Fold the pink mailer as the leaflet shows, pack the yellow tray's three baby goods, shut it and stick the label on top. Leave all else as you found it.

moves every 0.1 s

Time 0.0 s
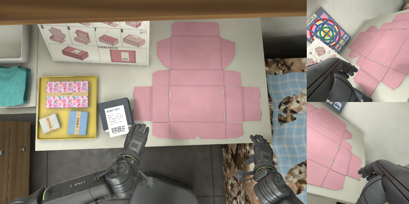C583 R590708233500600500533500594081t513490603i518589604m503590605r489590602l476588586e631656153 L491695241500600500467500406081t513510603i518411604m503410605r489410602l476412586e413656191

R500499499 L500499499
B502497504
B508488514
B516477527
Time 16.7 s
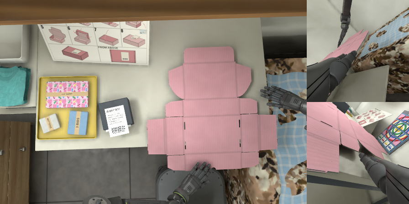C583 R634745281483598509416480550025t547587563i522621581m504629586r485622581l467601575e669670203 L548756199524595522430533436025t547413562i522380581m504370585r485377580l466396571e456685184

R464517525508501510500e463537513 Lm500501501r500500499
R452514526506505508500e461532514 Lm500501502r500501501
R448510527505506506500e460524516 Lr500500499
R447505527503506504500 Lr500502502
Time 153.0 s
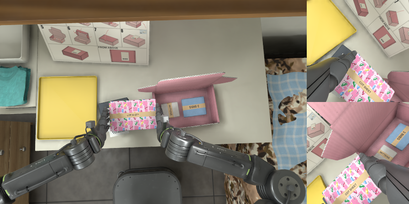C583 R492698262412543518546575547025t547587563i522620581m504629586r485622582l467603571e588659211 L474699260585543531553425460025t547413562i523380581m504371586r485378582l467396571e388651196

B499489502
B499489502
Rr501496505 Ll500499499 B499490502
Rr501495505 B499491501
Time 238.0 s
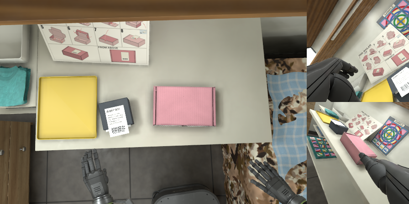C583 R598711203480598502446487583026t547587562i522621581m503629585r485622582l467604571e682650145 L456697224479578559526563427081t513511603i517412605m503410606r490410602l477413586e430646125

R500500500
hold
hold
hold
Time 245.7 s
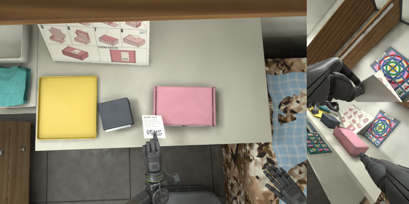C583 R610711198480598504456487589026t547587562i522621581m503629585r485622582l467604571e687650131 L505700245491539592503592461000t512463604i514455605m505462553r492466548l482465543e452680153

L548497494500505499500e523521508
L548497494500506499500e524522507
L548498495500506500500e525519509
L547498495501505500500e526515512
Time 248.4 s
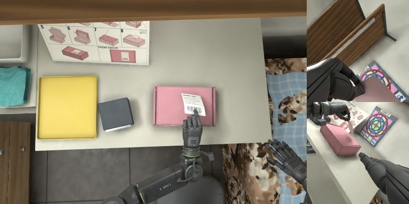C583 R614711220480598504456487589026t547587562i522621581m503629585r485622582l467604571e690650154 L538698266501538592499592462000t513463604i514455605m505462553r491464547l482465543e471691182

hold
hold
hold
hold
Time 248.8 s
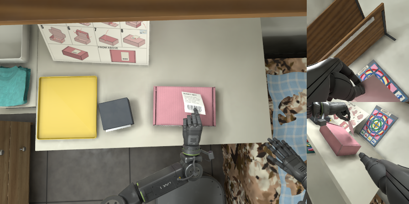C583 R614711221480598504456487589026t547587562i522621581m503629585r485622582l467604571e690650155 L538699267501539592499592461000t513463604i514455605m505462553r491464547l482465543e471691183

hold
hold
R497499502500499500500 L499500500
R485499514499494499500 L499504502500498497500
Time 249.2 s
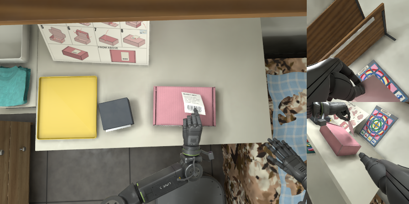C583 R614711221480598504456487589026t547587562i522621581m503629585r485622582l467604571e690650155 L538699267501539592499592461000t513463604i514455605m505462553r491464547l482465543e471691183

R470498528497488498500 L498508505500496493500e512511497
R459498539496484498500 L498512508500495491500e516516496
R456498543496483498500 L497514510500495490500e517517495
R455498543497483498500 L497514509500495491500e518515495
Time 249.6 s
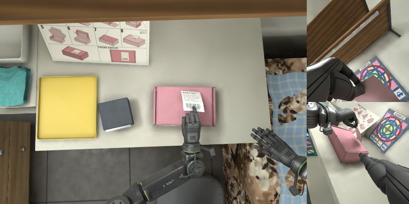C583 R601711233482598496441492580026t547587562i522621581m503629585r485622582l467604571e683656173 L538703270500539592510592461000t513463604i514455605m505462553r491464547l482465543e475696181

R455497543497483498500 L497513506500495491500e518514495
R454497543497483498500 L498513499500496494500e514514491
R454497545497483498500 L498513493e508513489
R454497546497483498500 L499513489e505513486
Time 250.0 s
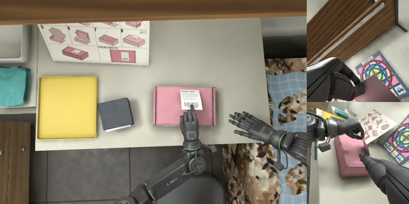C583 R587711247486598489427497568026t547587562i522621581m503629585r485622582l467604571e667659193 L537707271498539592519591462000t513463604i514455605m505462553r491464547l482465543e480701178

R453498547497483498500 L499514488e504513485
R453498547497483498500 L499515488e504511487
R453500545498484498500 L499516489
R460509532499489499500 L500516491
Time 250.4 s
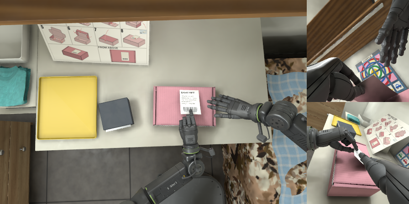C583 R569710265492598481413503549026t547587562i522621581m503629585r485622582l467604571e643661209 L537713267498539592519591462000t513463604i514455605m505462553r491464547l482465543e481705174

R468522517 L500516492
R475530508 L500510494
R478532505 L501505496
R485526502
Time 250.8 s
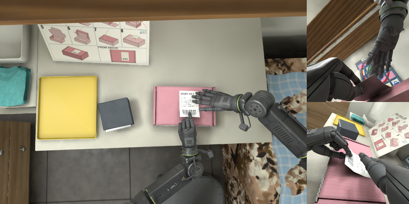C583 R558719271493598480410503544026t547587562i522621581m503629585r485622582l467604571e627665212 L537717265498539592519591462000t513463604i514455605m505462553r491464547l482465543e482706172

R493519501501500500500
R499513499
R501510499
R501510498
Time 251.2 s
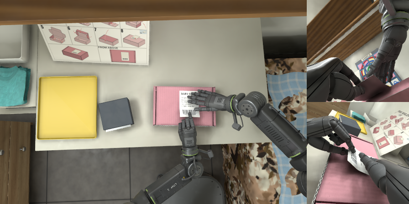C583 R556724271493598480410503544026t547587562i522621581m503629585r485622582l467604571e623668212 L537718265498539592519591462000t513463604i514455605m505462553r491464547l482465543e482706172

R501510499
Rm500499501
R500505499
R500504499m499497503r499497503
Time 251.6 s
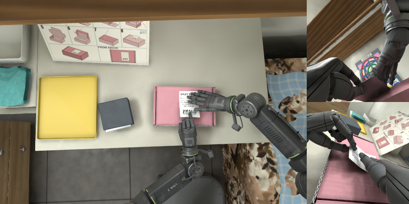C583 R556726271492598481410501544026t547587562i522621581m505631583r486624579l467604571e623670211 L537717265498539592519591462000t513463604i514455605m505462553r491464547l482465543e482706172

Rm498497503r498497504
Rm498496504r498496505
Rm498497504 Lt503493497i501509496
Rm497497503r497495505 Lt501498499i500503499
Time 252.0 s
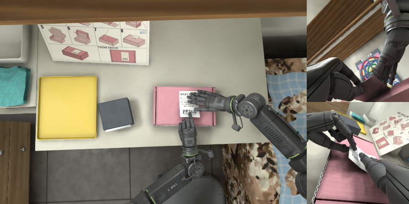C583 R556726271491598482410500544026t547587562i522621581m505631583r486624580l467604571e623670211 L537718265498539592519591462000t513464604i514455605m505462553r491464547l482465543e482706172

Rm497497504r497495505 Lt500501500i500499500
Lt500501500i500498500
Rm497497504r497495505 Lt500502500i500498500
Rm497495505 Lt500502500i500497500
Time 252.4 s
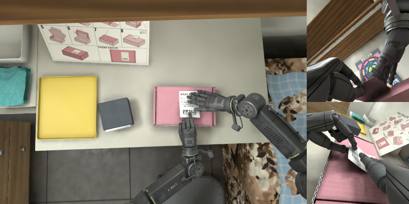C583 R556726271491598482410500544026t547587562i522621581m504630584r486623580l467604571e623670211 L537717265498539592519591462000t512466604i514453605m505462553r491464547l482465543e482706172

Rm497495505 Lt500507500i499494500m500500501r500501501l500500501
Rm497495506r497495506 Lt500514500i499490500m500499503r500501504l501502502
Rr497496505 Lt500515499i499492500m500501504r500501503l500502504
Rr497495506 Lt501512499m500501506r500501506l500501503
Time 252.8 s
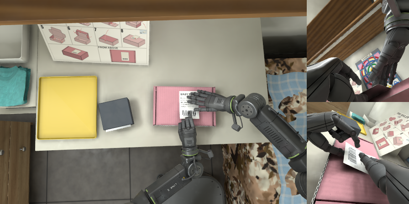C583 R556726271491598482410500544026t547587562i522621581m504630585r485623581l467604571e623670211 L537718265498539592519591462014t511479604i513444605m505462556r491465551l482467546e482706172

Rr498494506 Lt502507499m500501504
Lm500500502l501500501
Lt503501500m500500502r500500502l501500501
Rr498494506 Lt503501501l501500501
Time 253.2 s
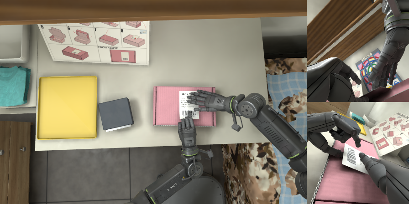C583 R556726271491598483410500544026t547587562i522621581m504630585r485622581l467604571e623670211 L537717265498539592519591462017t512482603i513443605m506463559r491466555l482467547e482706172

Lt503500501l500500501
Rr498494507 Lt503499501m500500502l500500501
Lt502498501l500500501
Lt501497501l500500501
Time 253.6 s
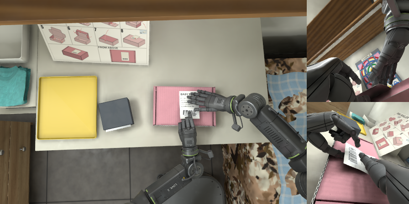C583 R556726271491598483410500544026t547587562i522621581m504630585r485622581l467604571e623670211 L537717265498539592519591462015t514481605i513443605m506463562r491466555l482467549e482706172

Lt499497500l500500501
hold
Ll501500501
L499499496t499499500
